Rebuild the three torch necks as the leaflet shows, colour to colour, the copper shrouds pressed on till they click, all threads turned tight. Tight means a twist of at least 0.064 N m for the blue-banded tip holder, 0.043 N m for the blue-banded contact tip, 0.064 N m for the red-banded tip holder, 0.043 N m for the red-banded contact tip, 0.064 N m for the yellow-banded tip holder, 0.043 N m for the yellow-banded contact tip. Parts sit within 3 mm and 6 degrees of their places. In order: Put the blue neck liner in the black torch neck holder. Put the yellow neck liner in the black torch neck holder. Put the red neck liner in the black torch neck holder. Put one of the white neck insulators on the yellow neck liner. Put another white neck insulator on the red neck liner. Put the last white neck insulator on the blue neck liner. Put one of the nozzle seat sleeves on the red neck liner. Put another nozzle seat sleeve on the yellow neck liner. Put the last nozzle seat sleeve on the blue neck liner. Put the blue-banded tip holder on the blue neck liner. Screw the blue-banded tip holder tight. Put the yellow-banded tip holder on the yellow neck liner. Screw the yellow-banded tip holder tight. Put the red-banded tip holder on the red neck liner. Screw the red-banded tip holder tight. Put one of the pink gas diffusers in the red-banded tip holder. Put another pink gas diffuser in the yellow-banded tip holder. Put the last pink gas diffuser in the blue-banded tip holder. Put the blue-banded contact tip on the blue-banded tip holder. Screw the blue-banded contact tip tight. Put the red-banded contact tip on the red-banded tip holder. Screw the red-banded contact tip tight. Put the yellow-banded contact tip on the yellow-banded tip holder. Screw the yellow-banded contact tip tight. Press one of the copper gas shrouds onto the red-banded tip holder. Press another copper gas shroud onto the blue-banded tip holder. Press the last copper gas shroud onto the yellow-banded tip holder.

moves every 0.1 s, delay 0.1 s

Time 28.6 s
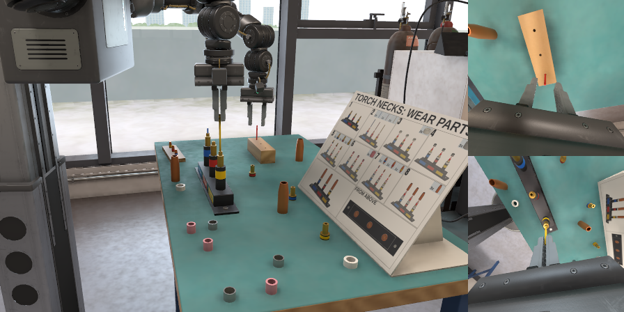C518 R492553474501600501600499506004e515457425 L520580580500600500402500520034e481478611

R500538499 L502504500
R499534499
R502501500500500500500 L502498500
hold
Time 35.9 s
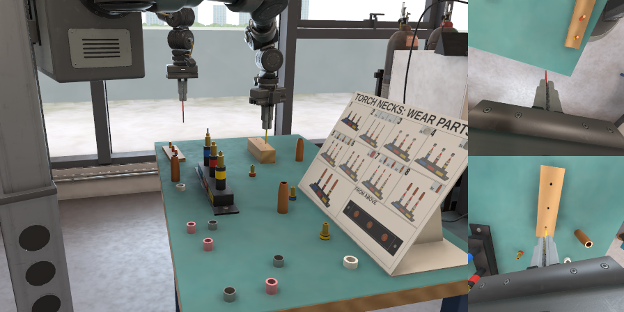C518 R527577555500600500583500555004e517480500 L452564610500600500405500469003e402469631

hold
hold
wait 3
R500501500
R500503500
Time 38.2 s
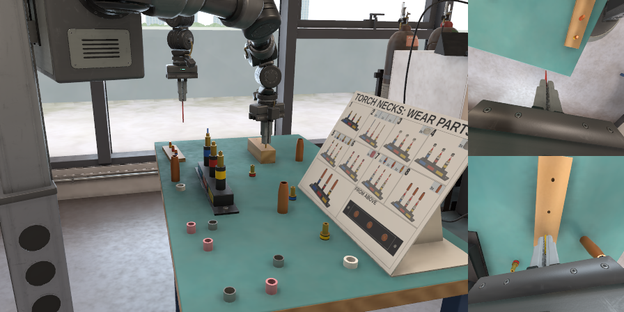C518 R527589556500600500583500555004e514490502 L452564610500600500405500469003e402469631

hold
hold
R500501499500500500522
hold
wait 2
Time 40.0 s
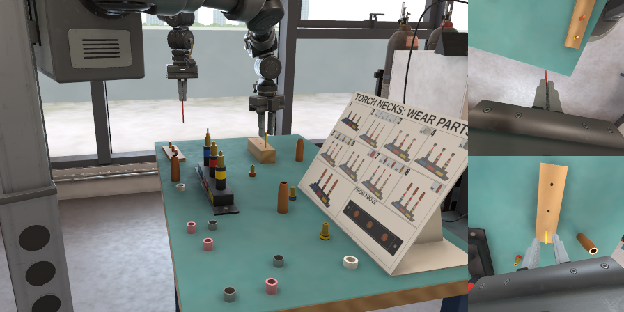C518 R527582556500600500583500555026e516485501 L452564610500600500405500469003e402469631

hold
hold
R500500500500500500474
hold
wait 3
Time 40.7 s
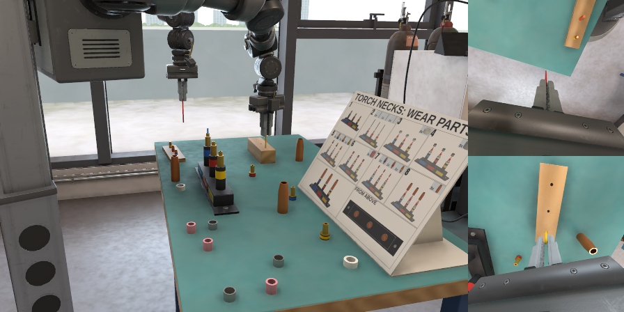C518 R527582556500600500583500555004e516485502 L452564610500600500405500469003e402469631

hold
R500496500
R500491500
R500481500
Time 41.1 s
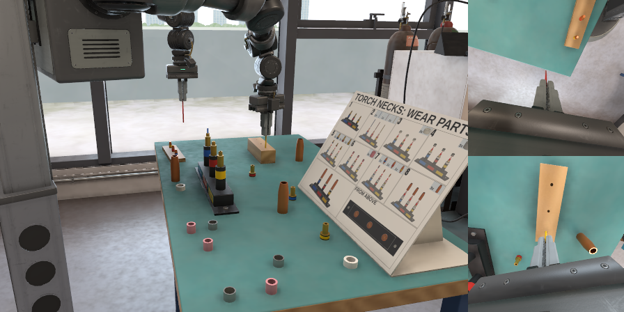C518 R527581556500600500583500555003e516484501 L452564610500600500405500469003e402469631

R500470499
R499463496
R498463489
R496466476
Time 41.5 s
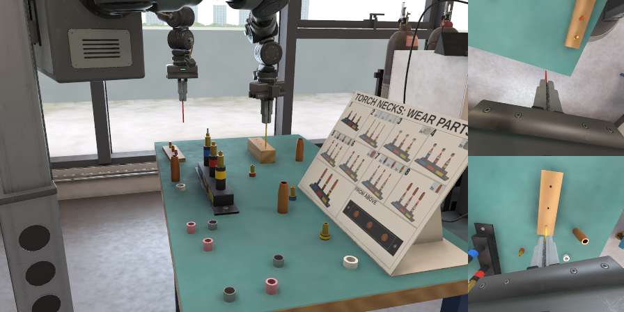C518 R526568555501600500583499555003e520474498 L452564610500600500405500469003e402469631

R494468461500500501500
R492473449
R490480442
R489487440
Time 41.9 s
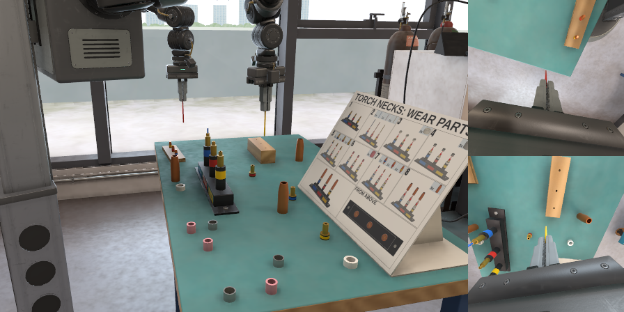C518 R523557537500600501583499555003e532465481 L452564610500600500405500469003e402469631

R490492442
R490494448
R492496456e511485467
R494497467e505483478
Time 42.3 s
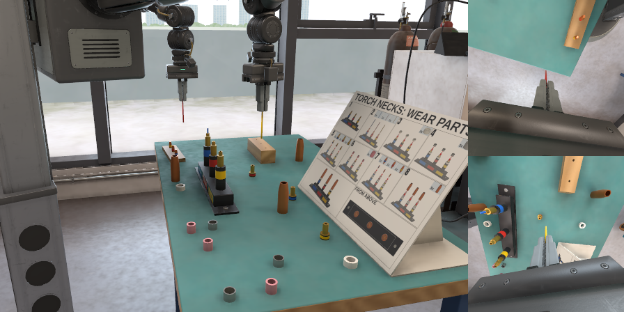C518 R520554517500600501583499555003e540461464 L452564610500600500405500469003e401469631

R496498478e503488485
R497499488
hold
hold
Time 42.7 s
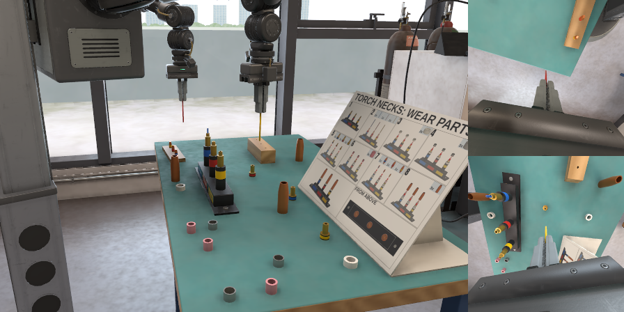C518 R519553511500600500583500555003e541458460 L452564610500600500405500469003e402469631

hold
B500500497
B500500487
B500500472
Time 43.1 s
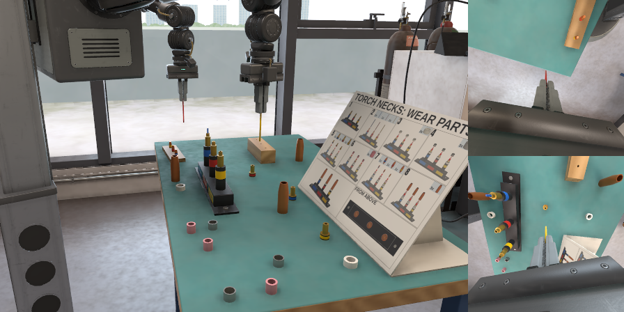C518 R519553509500600500584500554003e540458458 L454564610500600500405500470003e404469631

R501501498 B500500457
L503499498 B500500445
B500500437
R500500498 B500500430
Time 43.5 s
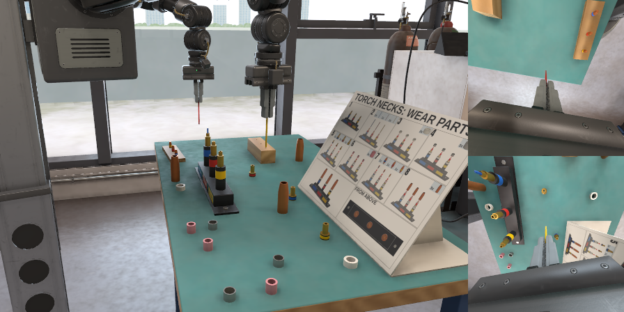C518 R523554491500600500591500541003e536458437 L474564600500600500401500485003e428469629

L500500499 B500500426
R499499499 B500500426
B500500430
B500500436
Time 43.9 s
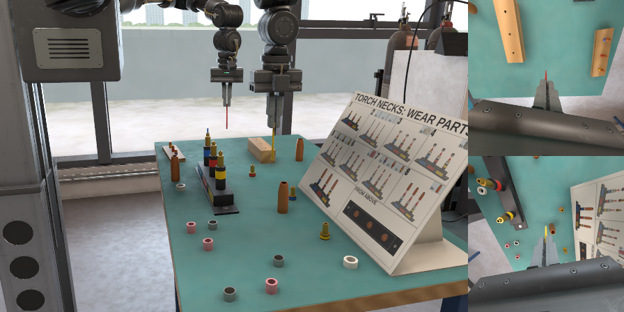C518 R523554464500600500598500520003e525458409 L500564581500600500400500507003e461469620

B500500446
L499500501 B500500458
R500499502 L498500502 B500500470
B500500485
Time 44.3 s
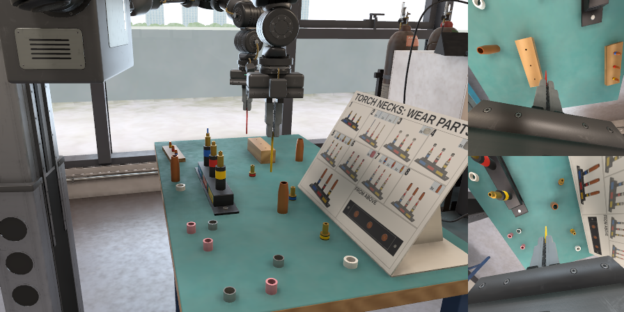C518 R521554447500600500600500507003e515458393 L513564567500600500402500520003e480469611

R500500503 L498500502
L499500502
hold
hold
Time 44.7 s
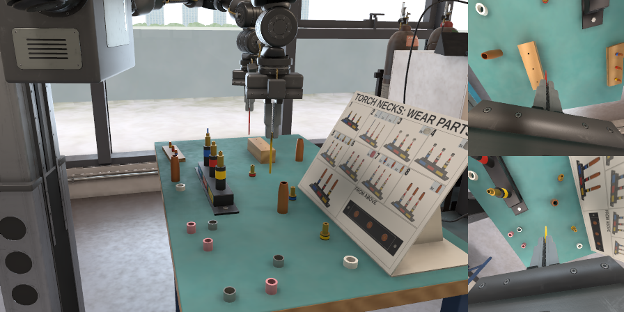C518 R520554448500600500600500506003e514458393 L513564567500600500402500521003e480469610

hold
R495497504
R490493510
R482487518
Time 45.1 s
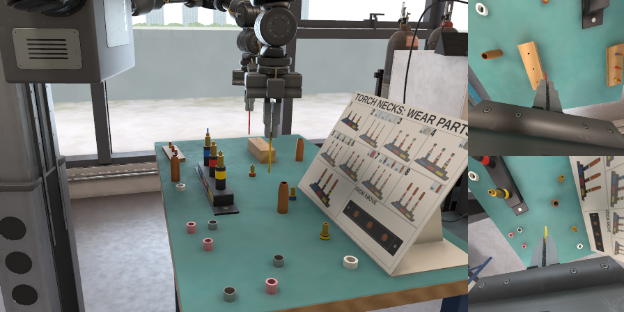C518 R519553449500600500600500506003e514457394 L513564567500600500402500521003e480469611

R475482525
R468478531
R465477534
R465480534
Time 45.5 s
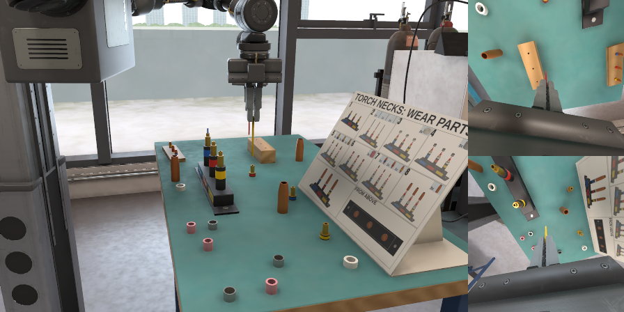C518 R508545460500600500600500506003e514451404 L513564567500600500402500521003e480469611

R465486534
R469495530
R474504526
R482512517
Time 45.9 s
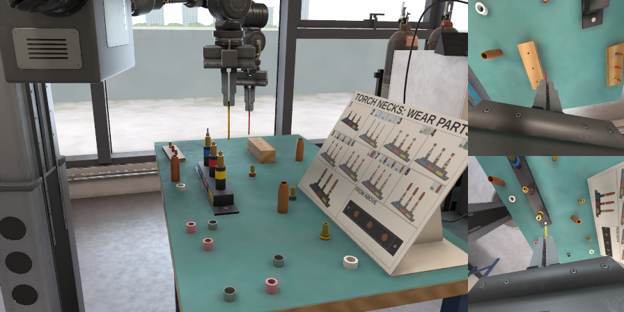C518 R495542472500600500600500506003e513449419 L513564567500600500402500521003e480469611

R490517509e501510517
R496516503
R499511501
R500505500
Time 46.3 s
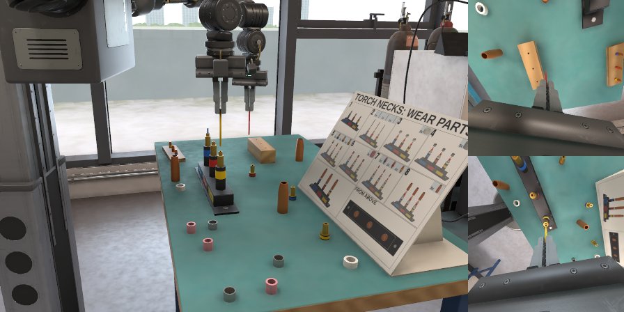C518 R492548475500600500600500506003e514453424 L513564567500600500402500521003e480469611

hold
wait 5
R500501499
R500502499
R499505499
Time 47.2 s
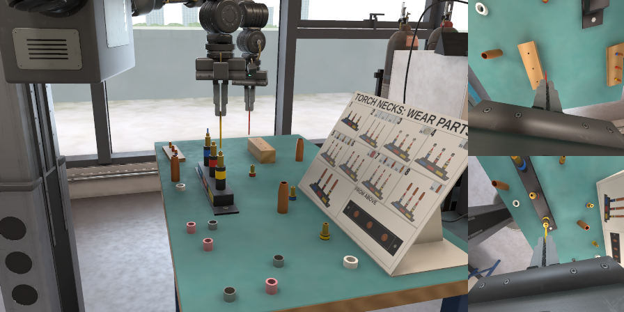C518 R493548474500600500600500506003e514453424 L513564567500600500402500521003e480469611

R499508499
R500514499
R500520500
R500525500
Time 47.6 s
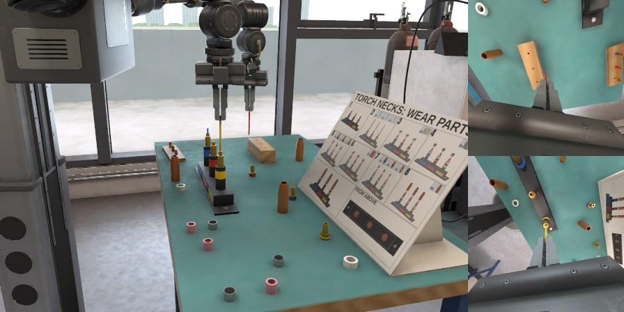C518 R492552474500600500600500506003e515458424 L513564567500600500402500521003e480469611

R499528500
R500527499
R500525499
R500521499
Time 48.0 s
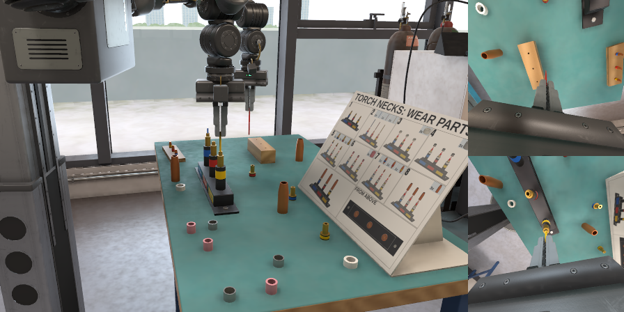C518 R492564474500600500600500506003e517467426 L513564567500600500402500521003e480469611

R500516500
R500511500
R500507500
hold
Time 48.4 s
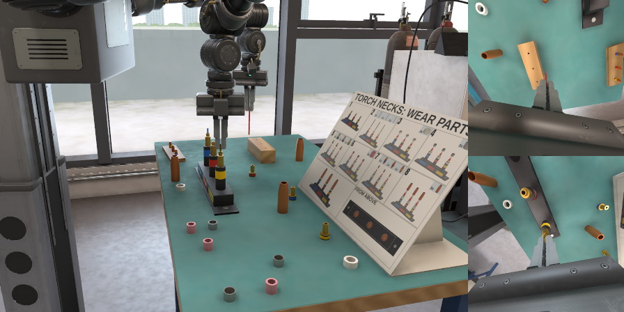C518 R492569474500600500600500506003e517471427 L513564567500600500402500521003e480469611

hold
R500500500500500500540
R500500500500500500540
R500500500500500500540
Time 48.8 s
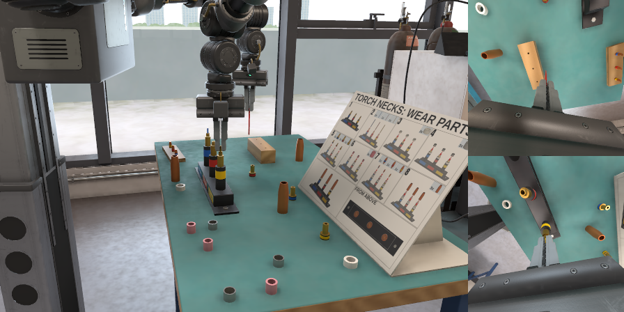C518 R492569474500600500600500506012e517471427 L513564567500600500402500521003e480469611

R500500500500500500527
hold
hold
R499500499500504500500
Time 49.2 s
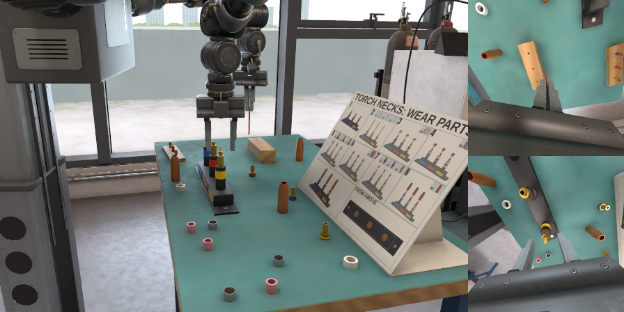C518 R493569474500600500600500506046e517471427 L513564567500600500402500521003e480469611

R500500499500523500500
R500500500500544499500
R500500500500557499500e501503499
R499500500500561500500
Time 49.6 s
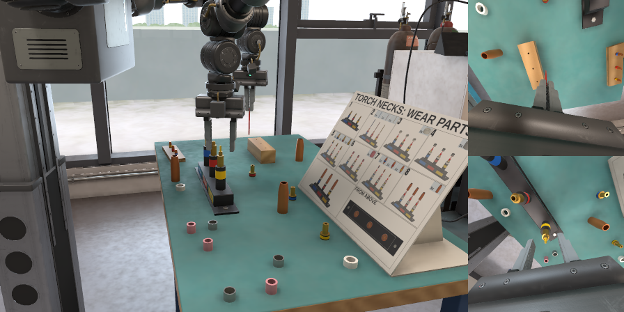C518 R493569474500600500595500468046e517473426 L513564567500600500402500521003e480469611

R499500500500562500500
R500500500500562500500e501503498
R501500499500561500500e499493502
R500500499500561500500 L499499499
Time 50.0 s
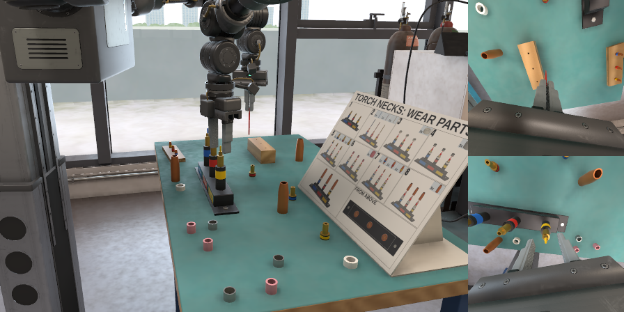C518 R492569474500600500539500408046e517473426 L513564567500600500402500521003e480469611

R499500500500561499500 L497496494
R499500500500561500500e501506497 L495492486
R500500500500561500500 L491486474
R500499499501562500500e499494501 L487481463
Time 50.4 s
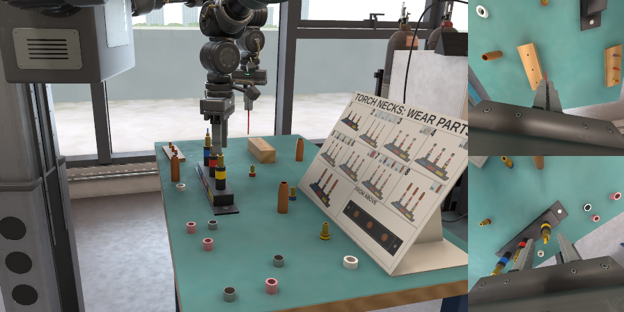C518 R492569474500600500459500409046e517475425 L512562564500600500402500521003e482467609

R500500499500561499500e499491503 L484477456e519481476
R500499499500558500500 L482476453e521471469
R499495500500544500500 L481474452e521468464
R500489499500529500500 L481474452e520472461
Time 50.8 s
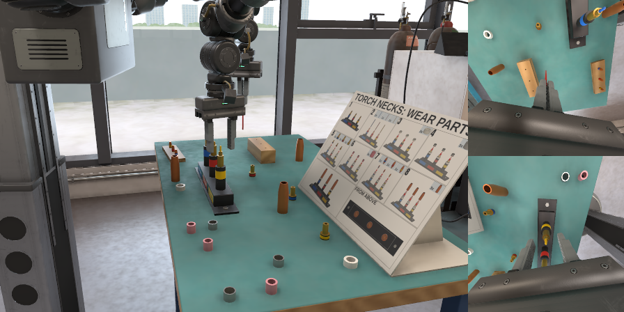C518 R492569474500600500406500467046e517473426 L506553547500600500402500521003e490457597

R503483497500520500500 L481475451e518474460
R508480493500518500500 L481476451e517477457
R517483484500517500500 L481480450e517480453
R526487475500517500500 L481484448
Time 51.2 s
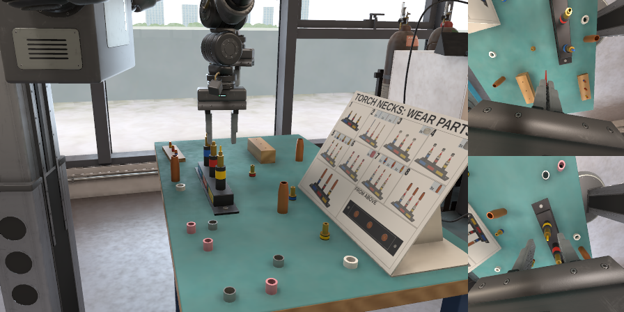C518 R494563473500600500400500495046e517468421 L498543527500600500402500521003e497448580

R533493468500517500500 L480492446
R535498466500517500500 L481498447
R534504465500517500500 L482504452
R532508466500517500500 L485508460
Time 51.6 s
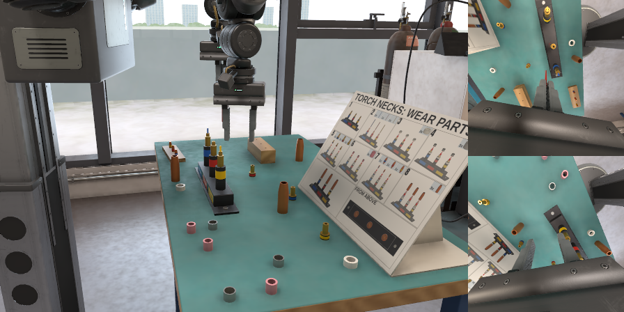C518 R507560460500600500402500519046e518467404 L491540507500600500402500521003e503446558

R531511467500517500500 L489513473
R532514467500517500500e495508469 L493517484
R531517468500517499500 L497516493e504511487
R530518468500517499500 L500512498
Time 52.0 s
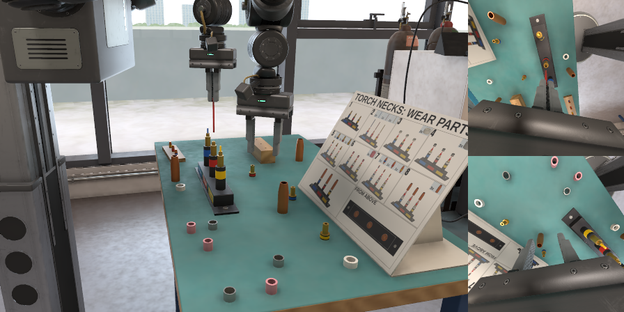C518 R520565447499600500409499541046e516470391 L487546497500600500402500521003e506450548

R529518468500517499500 L500505500
R528520467500517500500
R528520467500517500500
R528521467500517500500
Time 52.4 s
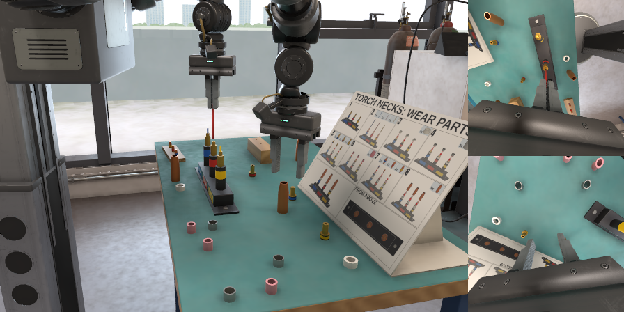C518 R531573434499600500421499561046e514476382 L487548496500600500402500521003e507451547

R528521467500517499500
R528522467500517499500
R527522468500517499500
R527522468500517500500
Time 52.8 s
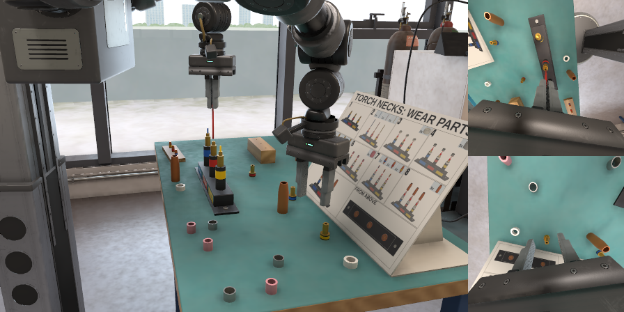C518 R543582422500600500437499578046e512483377 L487548496500600500402500521003e507451547

R526523469499517500500
R524524470499517499500
R520525476500517499500
R514523483500516499500
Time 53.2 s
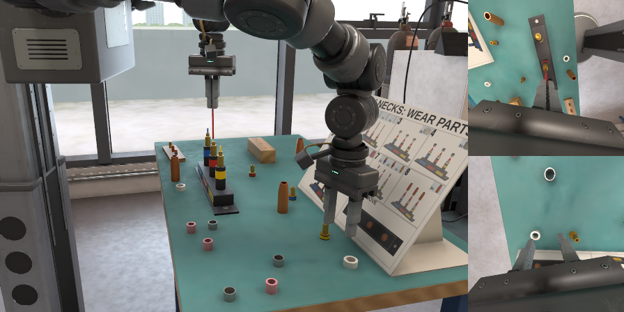C518 R553591409500600500457500590046e511491377 L487548496500600500402500521003e507451547

R508517492500510499500 L500500500
R503511497
R500506500500501500500
hold
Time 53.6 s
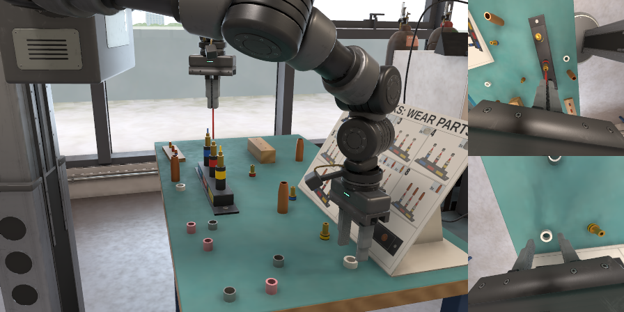C518 R556597406500600500468500595046e511495379 L487548496500600500402500521003e507451547

hold
hold
R500504501 L500501499
R500508501 L500502499
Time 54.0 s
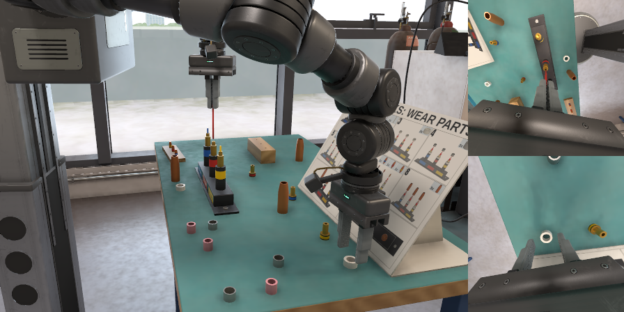C518 R556598406500600500469500595046e511495379 L487548496500600500402500521003e507451547

R500511501 L500504499
R500511500 L500507499
R500508500 L500514500
R500505500 L500520500
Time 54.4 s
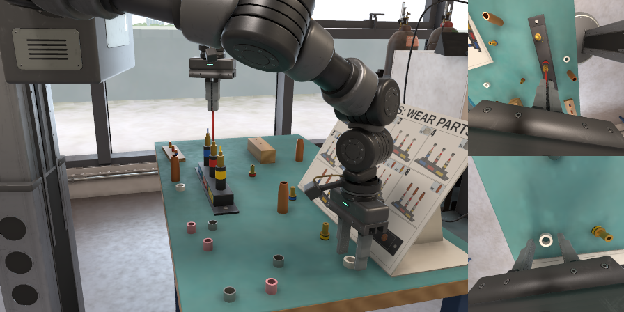C518 R555602406500600500468500595046e511498381 L487551496500600500402500521003e507454546

R500503500 L500525500
L500527500
L500527500
R500499500 L500525500
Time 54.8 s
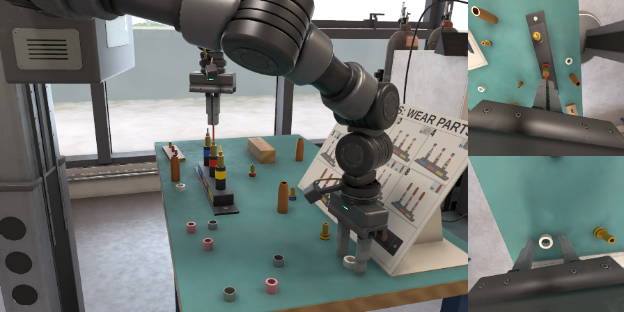C518 R556603406500600500468500595046e511499381 L487561496500600500402500521003e510464545

L500521500
L499516501
L500510500
L500506500
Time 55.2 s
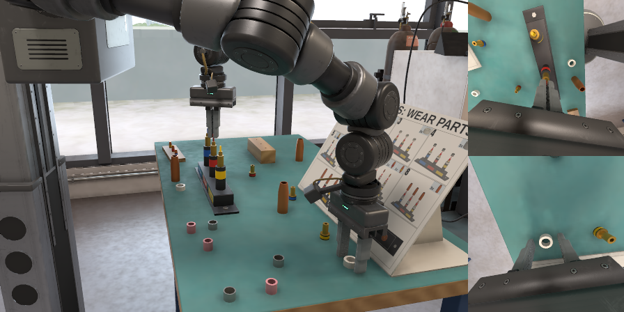C518 R556603406500600500468500595046e511499381 L487568496500600500402500521003e510470544

L500503500
hold
hold
R500500500500500500475 L500500500500500500540
L500500500500500500540
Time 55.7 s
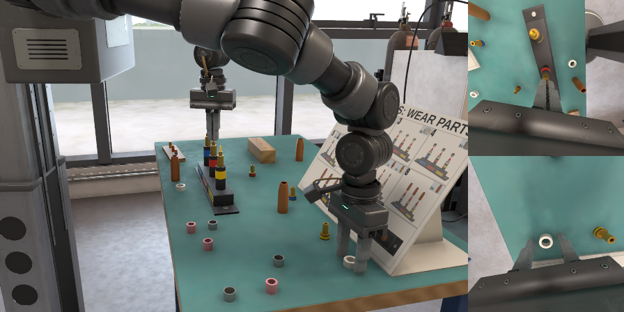C518 R556603406500600500469500595046e511499381 L487569496500600500402500521003e511471544

L500500500500500500540
L499500500500500500526
hold
hold
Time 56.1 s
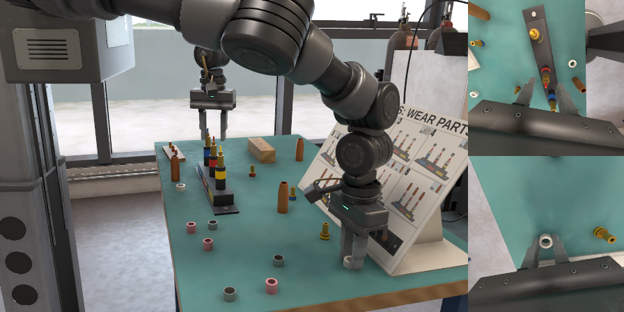C518 R556603406500600500469500595025e511499381 L487569496500600500402500521046e511471544

R499497500500499500500 L500497500
R499492501500498500500 L500492500
R496484504500494500500 L503485501
R491478511500489500500 L508481504e497479507
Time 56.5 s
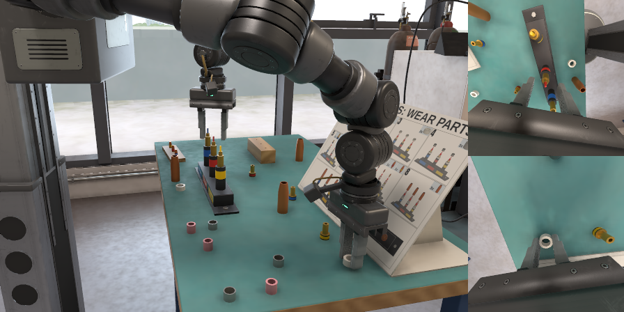C518 R555601407500600500467500594025e511497380 L487567496500600500402500521046e510468544

R484472520500485500500 L520481508
R476469528500483500500 L535486514
R472467532500482500500e502475496 L547494519
R471468535500482500500e503476501 L552503522
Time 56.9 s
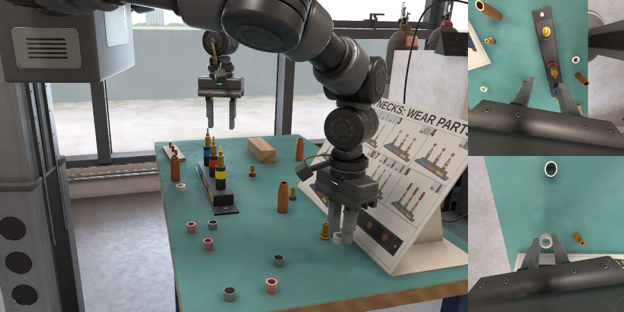C518 R548590415501600500448500586025e512488377 L497561500500600500402500521046e509462553

R470469536500482501500e505476508 L554512522
R469470535500483501500 L552519522
R468471535500483501500 L550524522
R468472535500483501500 L549527522
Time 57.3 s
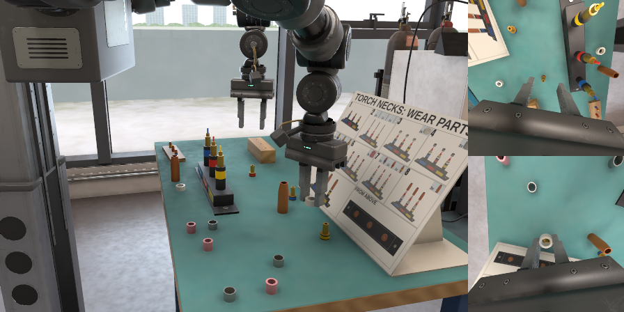C518 R536578428501600500429500571025e513479380 L518566508499600500402499521046e508467561

R468472537500482501500 L549528522e502517500
R467474538500482501500 L549529522e502520496
R466475538500482500500e507479529 L549530522e502522492
R466478537500483500500e506473534 L547531521e503525487
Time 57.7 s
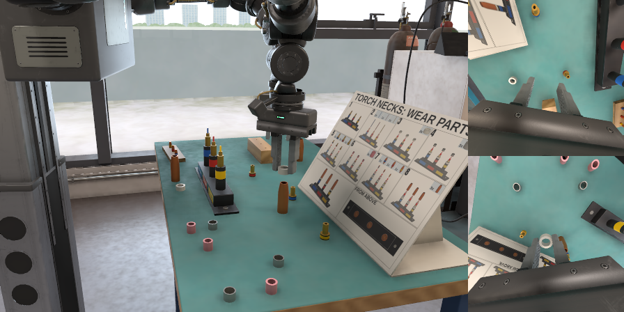C518 R523567442500600500414500552025e516472389 L537577517499600500402499521046e509476560

R465478538500483501500e505470540 L546530520e504526482
R463484539500483501500 L542531518e501535479
R462487539500482501500 L536530516e501536476
R463492539500483500500 L527528512e500535475
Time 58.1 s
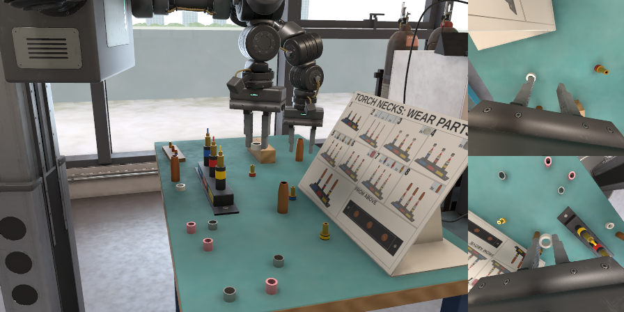C518 R509560457501600500405500530025e517463405 L554588525499600500402499521046e510488552

R464497537500483500500 L517524506e497529479
R468501533500483500500 L507518502e497522487
R474506526500483501500 L501511500e499512494
R482512518500485501500 Le499506499
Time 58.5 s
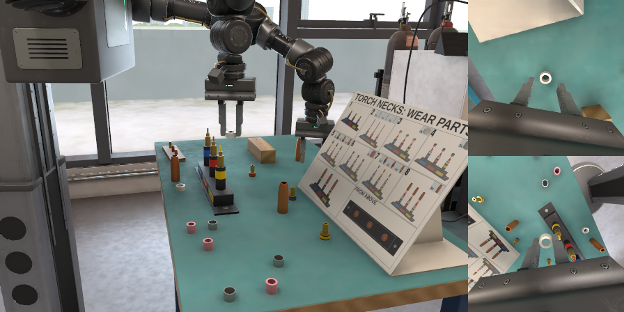C518 R496559471501600500400501507025e517463422 L560597528499600500402500521046e509497546

R491515509500489500500
R497513503
R499509500
hold
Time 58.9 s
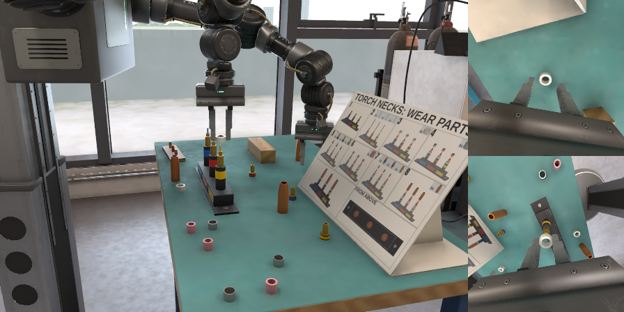C518 R492564474500600500400500494025e517468426 L560598528500600500402500521046e509497546

R500501500
hold
hold
hold
hold
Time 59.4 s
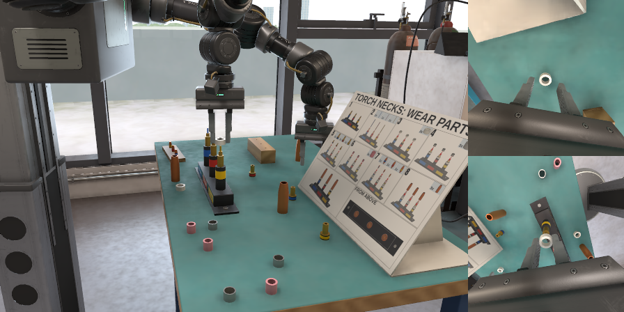C518 R492564474500600500400500494025e517468426 L560598528500600500402500521046e509497546

hold
R500505500
R500511500
R500515500
R500515500
